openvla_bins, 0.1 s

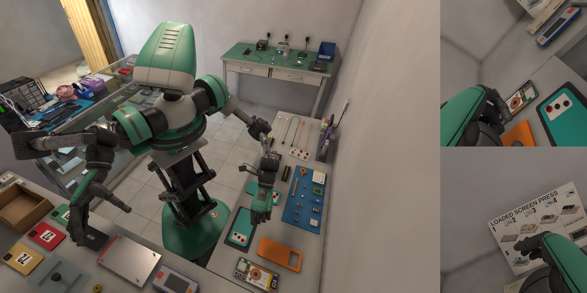R -275 185 521, 59 80 -8, -78 54 -32, 96, tips 15 -12 123, 21 106 124, 4 106 125, -13 107 122, -28 104 102. L 145 286 856, 8 86 51, 41 -49 77, 16, tips 17 -25 107, 17 -69 108, 6 -43 74, -10 -41 65, -21 -39 59. Base. Camera 893, -2 -74 -68

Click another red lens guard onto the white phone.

128 128 128 128 128 128 255 128 128 128 128 128 128 128 128 128 128 128 128 128 128 128 142 119 136 117 117 116 44 128 128 128 128 128 128 128 128 128 128 128 128 128 128 128 128 128 128
